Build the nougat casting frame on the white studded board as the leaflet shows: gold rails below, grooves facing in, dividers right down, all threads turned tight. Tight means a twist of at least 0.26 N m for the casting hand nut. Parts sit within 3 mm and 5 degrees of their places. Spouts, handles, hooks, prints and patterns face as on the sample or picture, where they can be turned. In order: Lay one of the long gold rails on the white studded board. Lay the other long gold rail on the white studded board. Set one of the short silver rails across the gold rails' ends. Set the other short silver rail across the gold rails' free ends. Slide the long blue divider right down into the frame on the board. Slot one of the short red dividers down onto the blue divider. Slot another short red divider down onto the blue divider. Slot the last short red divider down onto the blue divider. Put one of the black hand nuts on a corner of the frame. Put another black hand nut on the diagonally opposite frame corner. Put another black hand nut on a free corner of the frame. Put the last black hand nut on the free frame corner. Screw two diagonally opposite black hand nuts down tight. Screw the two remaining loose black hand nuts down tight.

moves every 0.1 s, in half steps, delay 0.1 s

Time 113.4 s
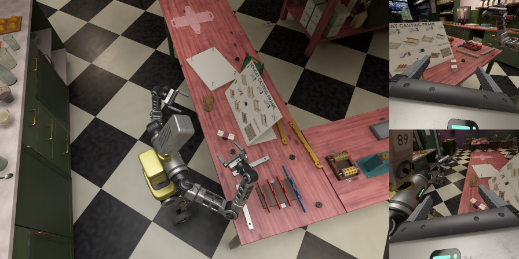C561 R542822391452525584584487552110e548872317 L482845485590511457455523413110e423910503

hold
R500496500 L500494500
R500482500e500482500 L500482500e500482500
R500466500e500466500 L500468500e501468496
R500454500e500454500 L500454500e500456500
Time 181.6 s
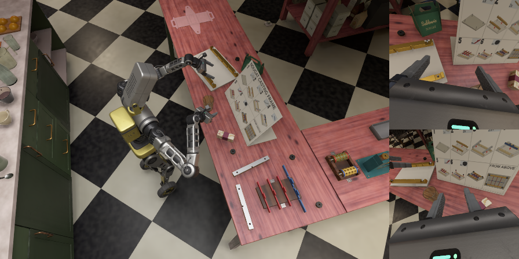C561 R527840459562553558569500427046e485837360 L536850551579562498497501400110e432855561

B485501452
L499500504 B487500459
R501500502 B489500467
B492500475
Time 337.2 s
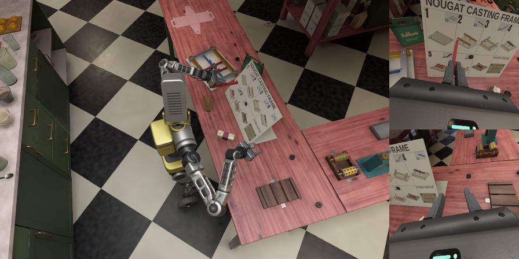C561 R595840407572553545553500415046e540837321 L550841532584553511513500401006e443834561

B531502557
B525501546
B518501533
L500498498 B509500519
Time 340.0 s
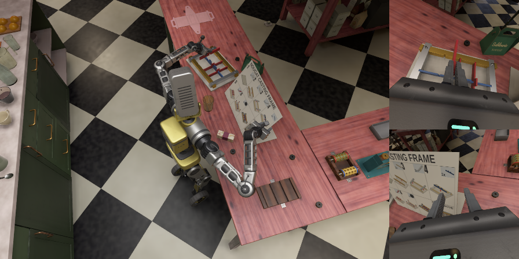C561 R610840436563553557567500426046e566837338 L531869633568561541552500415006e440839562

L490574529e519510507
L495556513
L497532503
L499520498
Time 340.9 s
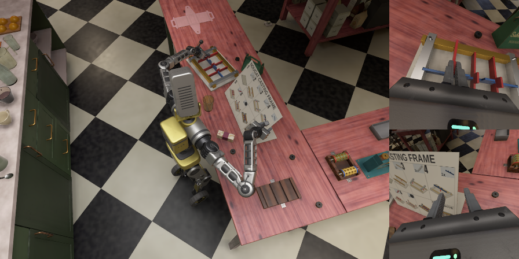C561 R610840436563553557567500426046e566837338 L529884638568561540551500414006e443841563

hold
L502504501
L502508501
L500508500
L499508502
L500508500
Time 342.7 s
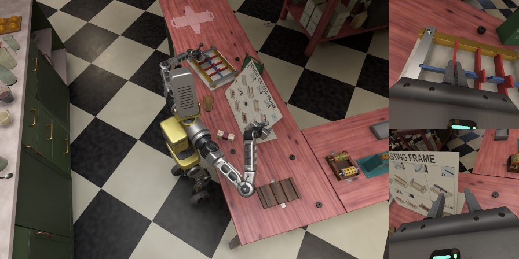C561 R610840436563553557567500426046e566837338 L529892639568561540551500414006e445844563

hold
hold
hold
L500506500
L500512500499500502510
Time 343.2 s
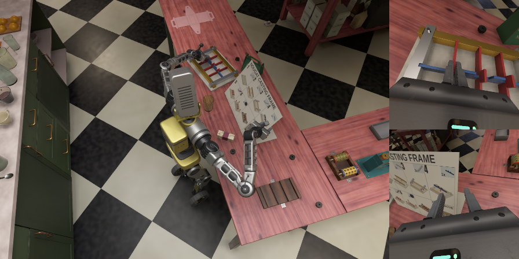C561 R610840436563553557567500426046e566837338 L529893639568561540551500414006e445844564

L500510500
L500504500500500500500
hold
hold
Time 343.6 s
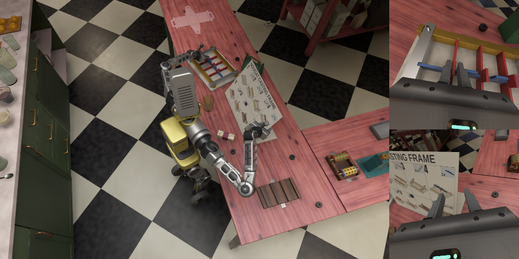C561 R610840436563553557567500426046e566837338 L529894639568562540551500414016e445844564

hold
hold
hold
hold
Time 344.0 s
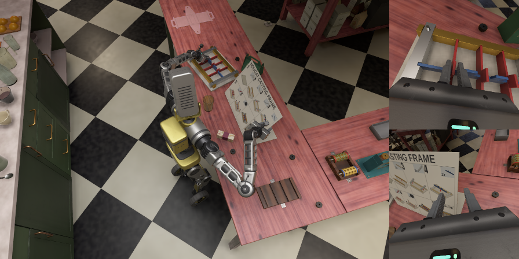C561 R610840436563553557567500426046e566837338 L529894639568562540551500414016e445844564

R512504487499506502500 L500484500
R528508470498512501503 L500462500
R548512451497522503500 L500436494
R562518436497528505500 L505418483500502500500
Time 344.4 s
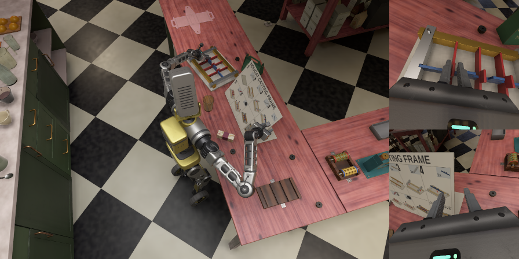C561 R614841432566554552562500422049e564836336 L529889639568562540551500414016e444842563

R574522424496534507500 L511418457501504498500
R578522417496536507504 L516424432501506498500
R578522415496536507500 L518436414501506496500
R578524415496536507500 L520444406501508496500
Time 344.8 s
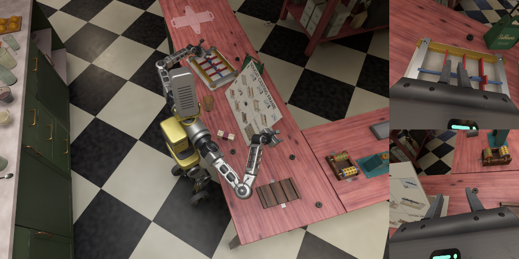C561 R630845415574559533541500409053e561835334 L531872628570561538548500412016e435838561

R576528416498536508500 L521450402501508496500
R572530415498534506503 L521452402501508496500
R568532412499534504500 L520454400501508498500
R566536412499532504500 L520456400501508498500
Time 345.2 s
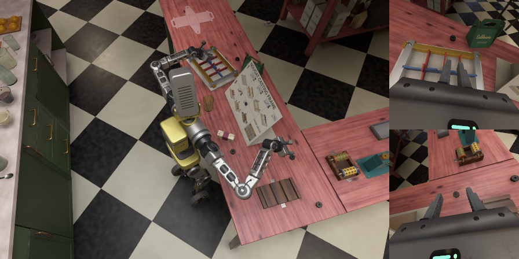C561 R646851397576563513516500401056e561836334 L535861607573558535543500410016e429836558

R563540415499530504500 L519458397501508496500
R562542415499528502500 L517460397501508496500
R558546414500528500500 L517460397501508496500
R554550413500526500500 L515462396501508498500
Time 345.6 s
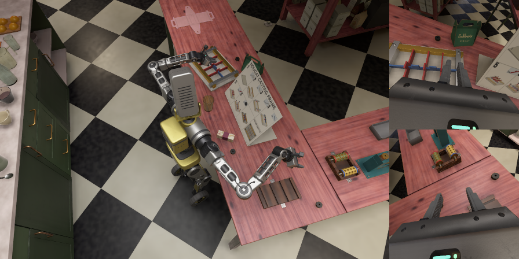C561 R659860378576565496494500400056e563837335 L539852585576556532539500408016e427835557

R551552414499524498500 L515464396501508498500
R549554416499522498500 L514466398501506496500
R547556415499522498500 L513468404501506496500
R545556415499522496500 L510474416501506498500
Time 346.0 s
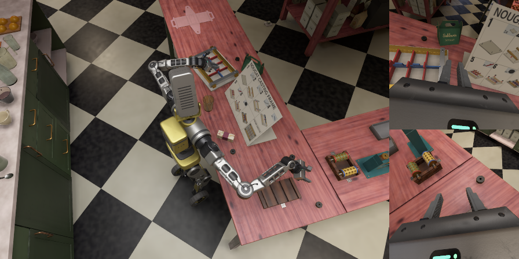C561 R670872359574565482477500403056e565841337 L542844562579554529534500406016e431835559

R545556417499522496500 L507482442
R545556417499520498500e526526527 L503490466500504500500
R543552424499518498500e529526532 L503494482
R536544435499516496500e531524533 L502498492
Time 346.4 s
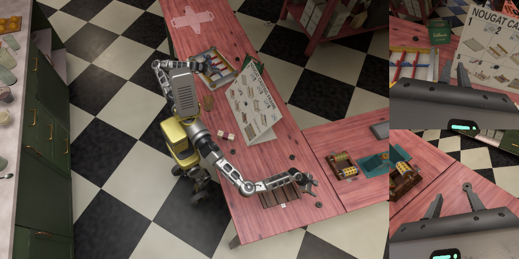C561 R680884340572563470462499408056e571846343 L543840551580553527531501405016e435834561

R526532455501512498500 L501500498
R517516473501508498500
R509506488
R503504495 L500500500
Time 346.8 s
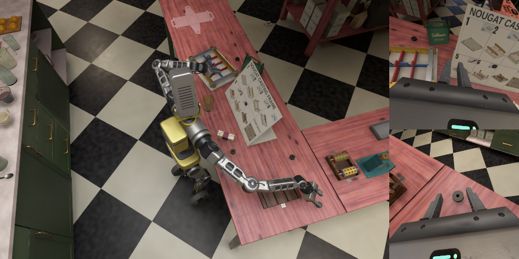C561 R684890331570562464454500411056e574849347 L543840550580553527531500405016e435835561

hold
hold
hold
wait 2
R500498500
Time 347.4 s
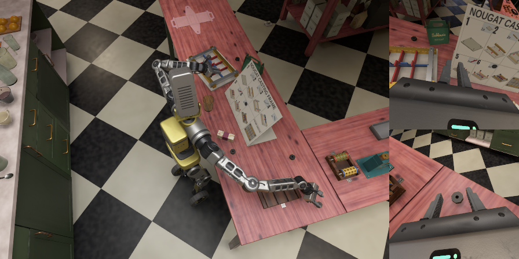C561 R685890331570562464454500411056e575850348 L543840550580553526531500405016e436835561

hold
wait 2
R503510497
R510522494
R517536492
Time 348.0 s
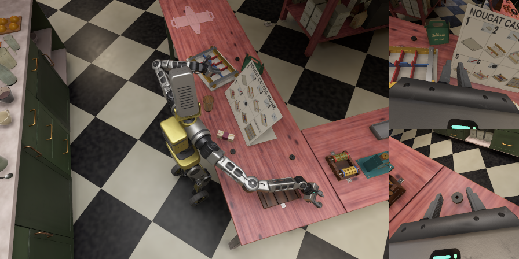C561 R685891330570562464454500411056e575851349 L543840550580553526531500405016e436835561

R520544489500498500500
R515548491
R510544494
R504534499
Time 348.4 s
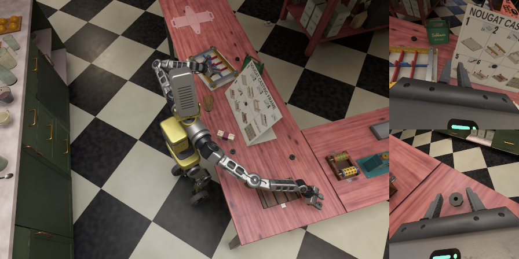C561 R689901328570562465455500411056e580855357 L543840550580553526531500405016e436835561

R502524501
hold
R500504500
hold
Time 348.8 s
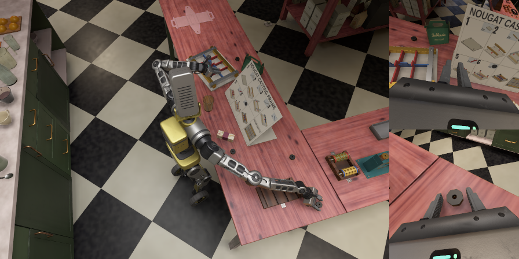C561 R689905328570562465455500411056e581856359 L543840550580553526531500405016e436835561

R498500499500500500460
R500500500500500500460
R501500498500500500462
hold
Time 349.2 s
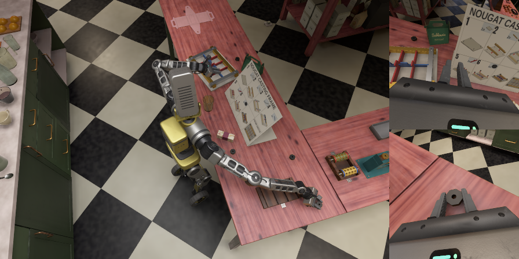C561 R689905328570562465455500411035e581856359 L543840550580553526531500405016e436835561

hold
hold
R500484500
R499466502
R497444503
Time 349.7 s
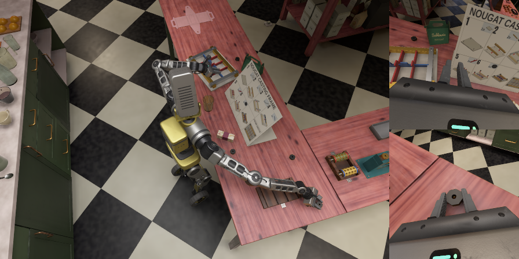C561 R689903328570562465455500411035e580855357 L543840550580553526531500405016e436835561

R498426508500498500500
R496414522500492500500
R492410539500486500500
R487418559500480500500
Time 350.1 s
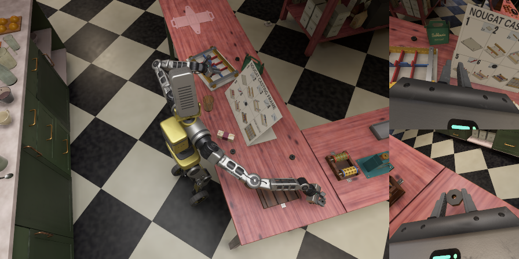C561 R688887332572562467458500409035e576848349 L543840550580553526531500405016e436835561

R485426573500476500500
R485432581500474500500
R483434582500472500500
R483436582500472500500
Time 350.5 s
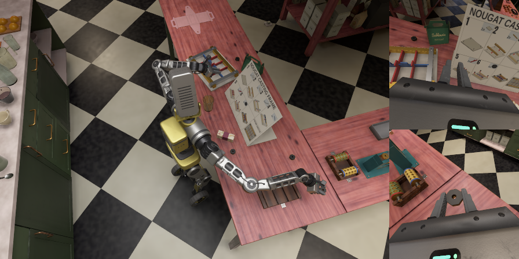C561 R685871347576561480475500403035e572844344 L543840550580553526531500405016e436835561

R483436582500472500500
R482436584500472500500
R482438586500472500500
R482440586502472501500
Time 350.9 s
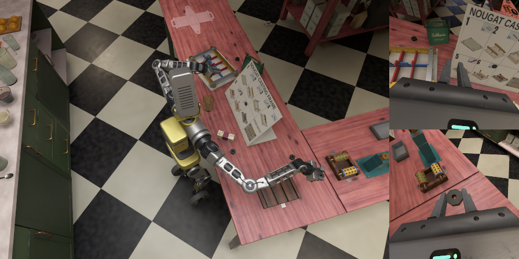C561 R681857365579561496496499400035e573842344 L543840550580553526531500405016e436835561

R482440586502472501500
R480440586500472500500
R479440588500470500500
R479440588500470500500
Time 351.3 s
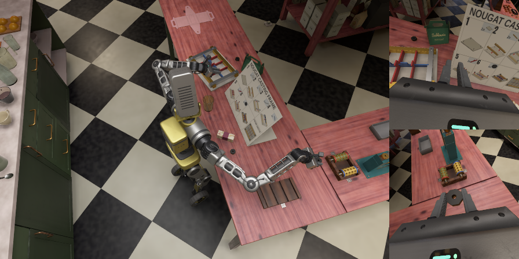C561 R677844384578562513517500401035e576841348 L543840550580553526531500405016e436835561

R479442588500472500500
R477444587500472500500
R477444587500472500500
R480448577500474500500e525480538
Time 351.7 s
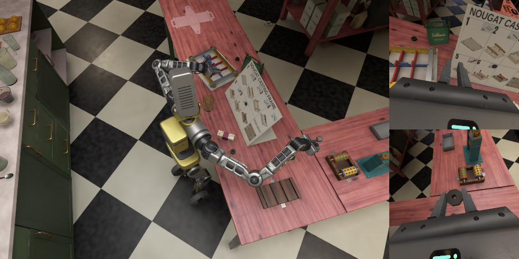C561 R672831403573562529538500407035e583838357 L543840550580553527531500405016e436835561

R483458566502478501500e520480534
R487470548502484501500e512486526
R492482531500490500500
R496492514500494500500
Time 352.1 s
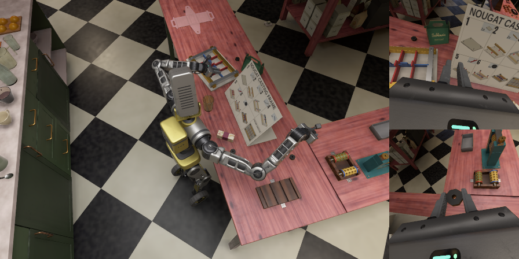C561 R669823416568562540551500414035e586835362 L543840550580553526531500405016e435834561

hold
hold
hold
hold
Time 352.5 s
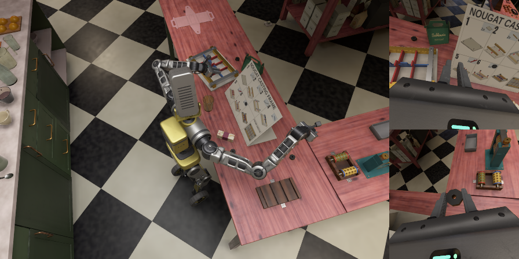C561 R668823417567562541552500415035e586835363 L543840550580553526531500405016e436834561

B499500500
B494500503
R500498500 B485500509
B474500516
B463499523
